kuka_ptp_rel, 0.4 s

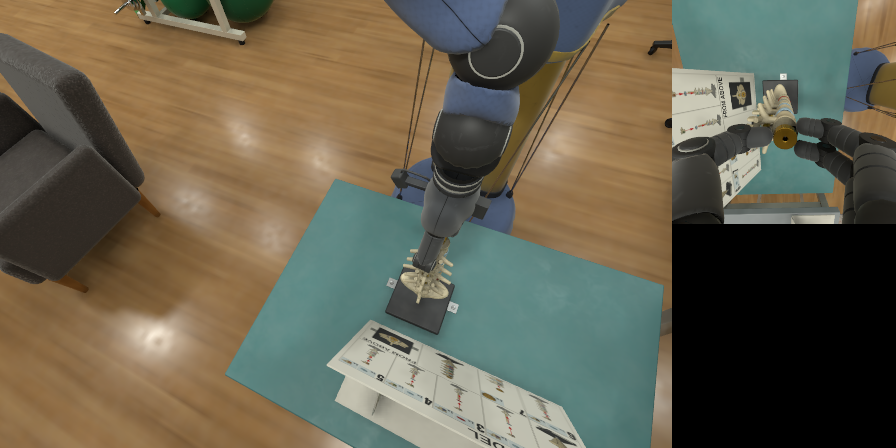R joints 116 3 -119 107 -57 18 8, 640 145 303, -1 -1 -100, -100 -9 1, 26, tips 0 -25 159, 15 23 160, -15 23 160. Torso joints 753. Base. Camera 927 216 871, -34 -36 -87, -57 81 -11

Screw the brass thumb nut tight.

PTP_REL {A1 3.88, A2 -2.45, A3 -4.78, A4 0.56, A5 6.62, A6 1.96, A7 -41.43}
GRIP(25.3)
SET_torso({t1 0.9})
